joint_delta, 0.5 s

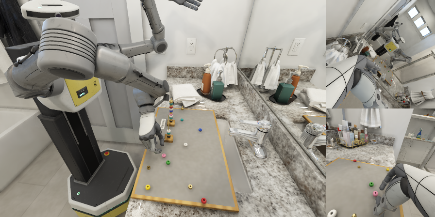R joints 110 43 -116 106 -102 88 2, 590 -206 44, 43 -4 -90, -3 -100 3, 9, tips 17 33 122, 18 69 124, 7 47 80, -11 43 71. L joints 74 57 -2 119 68 -99 136, 609 230 551, 50 -85 -19, -77 -53 35, 104, tips 9 10 133, 25 -112 135, 7 -113 135, -11 -113 131. Torso joints 677. Base. Camera 717 -609 512, -23 80 -55, 97 26 -2

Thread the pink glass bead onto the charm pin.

R490488503474521514519501t500500500i500500500m500500500r500500500
